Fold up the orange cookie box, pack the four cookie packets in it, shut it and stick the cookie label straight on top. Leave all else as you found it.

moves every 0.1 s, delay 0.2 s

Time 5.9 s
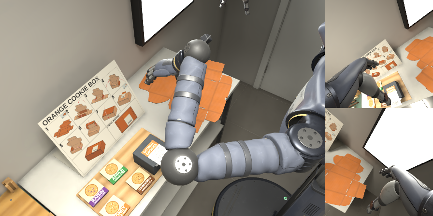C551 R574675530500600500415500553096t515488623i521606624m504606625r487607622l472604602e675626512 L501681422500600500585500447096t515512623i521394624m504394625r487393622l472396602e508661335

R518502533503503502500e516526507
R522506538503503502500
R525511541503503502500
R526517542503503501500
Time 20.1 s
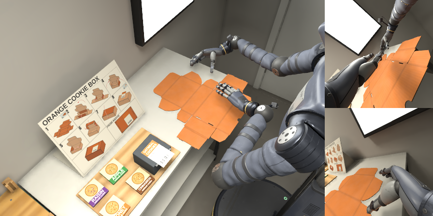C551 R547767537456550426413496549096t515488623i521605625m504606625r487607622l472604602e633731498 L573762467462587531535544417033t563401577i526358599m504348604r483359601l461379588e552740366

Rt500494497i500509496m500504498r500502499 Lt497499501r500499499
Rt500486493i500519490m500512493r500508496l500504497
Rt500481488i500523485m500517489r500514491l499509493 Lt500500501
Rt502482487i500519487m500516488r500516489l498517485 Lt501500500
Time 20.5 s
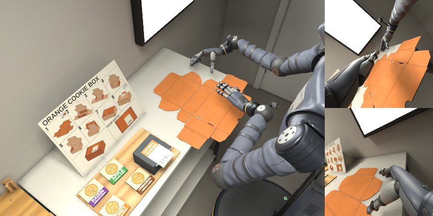C551 R547767537456550426413496549096t515486622i521605625m504607625r487607621l472604602e633731498 L573762467462587531535544417028t556396574i526359600m504347602r482355597l461379587e552740366

Rt501488489i500511489m500512490r500516488
Rt501494494m500508493r500511491
Rt498498498 Lt501500500
Rt499500499l499504496 Lt499500500
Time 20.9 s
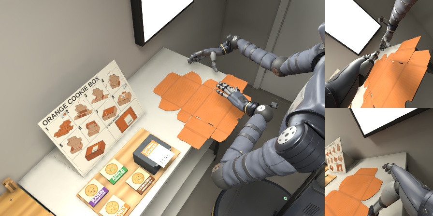C551 R547767537456550426413496549096t516464608i521629609m504627611r487627608l471618591e633731498 L573762467462587531535544417028t556396575i526359600m504346602r482355597l461379587e552740366

Rr500501499l499504496 L500509500
Rl499504495 L500525499t499500500
Rl499504495 L500539499t499499500
L501543499t498499500e506504494
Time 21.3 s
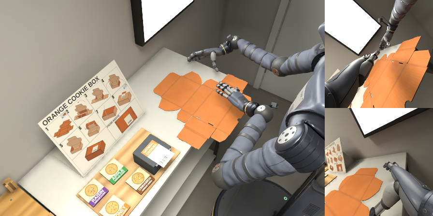C551 R547767537456550426413496549096t515464606i521630607m504630608r487631605l470622588e633731498 L573764467462587531535544417029t557397574i526359600m504346602r482355597l461379587e552740366

L501540499t499499500e506503497
Rl500501499 L501534500e506503498
L501528500500501500500t501500500
L501521500t499500500
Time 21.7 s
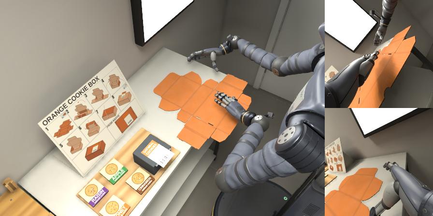C551 R547767537456550426413496549096t515464606i521630607m504630608r487631604l469625583e633731498 L573781466462587531535544417028t555396575i526359600m504346602r482355597l461378587e555742363

L499514500502500502500t501500500
L498509501505500507500t498499500
L496507502508500511500
L495506503509500512500t499500501i501498497
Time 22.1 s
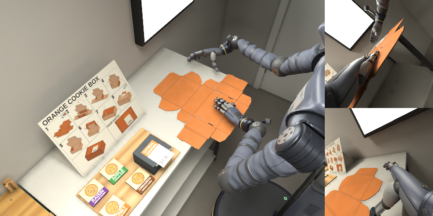C551 R547767537456550426413496549096t515464606i521630607m504630608r487631604l469625583e633731498 L573790467461587532534546418028t556396574i526359600m504346602r482355597l460378587e557743363

L495505503509499513500
L495505503508499513500e507500510
L495506504508500513500
L494505504509500513500
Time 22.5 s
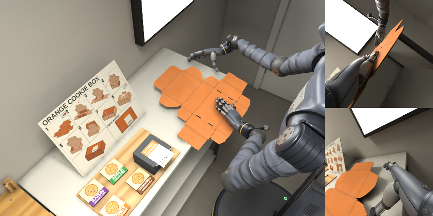C551 R547767537456550426413496549096t515464606i521630607m504630608r487631604l469625583e633731498 L570792468447574542525561425028t555396574i526359600m504346602r482355597l460378587e561744364

L494505504509500512500t502501501
L494505504508500512500
R496500495 L496503503507500510500t502502501
R489501486 L498501502t501501500
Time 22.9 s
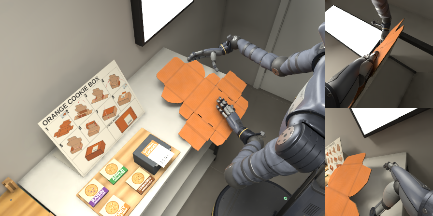C551 R547767537456550426413496549096t515464606i521630607m504630608r487631604l469625583e633731498 L568793470435556551512574434028t555396574i527359600m504346602r482355597l460378587e564744369

R483502479 Lt501501500
R480502477 Lt499500500
R480502476 Lt501500500
R481502477 L499501500500500501500t499500500
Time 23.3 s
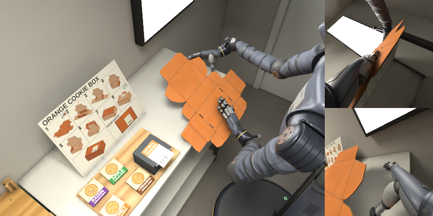C551 R543767532456550426413496549096t515464606i521630607m504630608r487631604l469625583e632733494 L566794471430547554505579439029t557397574i527359600m504346602r482355597l460378587e567744373

R481502477500501500500 Lt497500500
R481502477 L500500500t499501500
R484502481 L501499499498499497500t502502500
R492500490 L503498497494499493500t500501500
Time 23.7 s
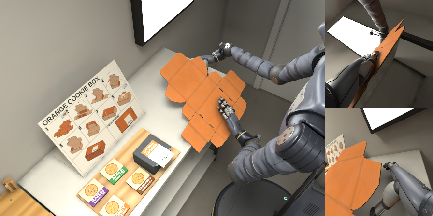C551 R535768522455550426413496550096t515464606i521630607m504630608r487631604l469625583e630736489 L566794471430546554505579439028t556396574i527359600m504346602r482355597l460378586e567744373

L505497496492500489500t498500500
L506496496492500488500t498499501
L505495497492500488500t500499501
L505495497491500488500t504500500i500497496e489499491
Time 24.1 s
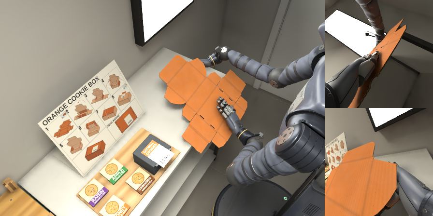C551 R530768517455550426414496550096t515464606i521630607m504630608r487631604l469625583e629738486 L568793470436559549514572432030t555397574i527359600m504346602r482355597l460378586e564745368

L504495496491500488500t500499500e490498492
L504495497491500488500i500497496
L504494497491500487500t499499500i501498496
L503495498491500487500i501498496
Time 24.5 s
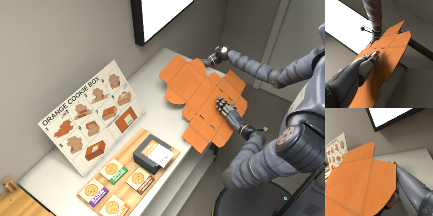C551 R530768517455550426414496550096t515464606i521630607m504630608r487631604l469625583e629738486 L570792468446573542524561425030t557397574i526358599m504346602r482355597l460378586e561744365

L502496499491500487500i501498496
L501498500491499487500i501498495m500502502
Rt500500501 L499500501491498487500t501500500m500503503e493497505
L498501502490498487500i501500497m500504505
